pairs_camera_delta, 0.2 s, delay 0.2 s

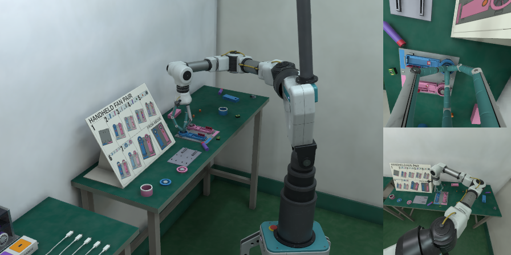R -41 9 2384, 0 90 44, -66 -33 68, 0, tips 0 -6 198, 5 3 198, -6 4 198. Base. Camera 1097, 0 -90 -44

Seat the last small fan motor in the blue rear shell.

position x=+20 y=-18 z=-13 rotation rx=+0.0 ry=-0.4 rz=-0.4 grip=+4 thumb thumb_x=+0 thumb_y=-3 thumb_z=+0 index index_x=+2 index_y=+1 index_z=+0 middle middle_x=-2 middle_y=+1 middle_z=+0 | base forward=+0 left=+0 turn_left=+0.0
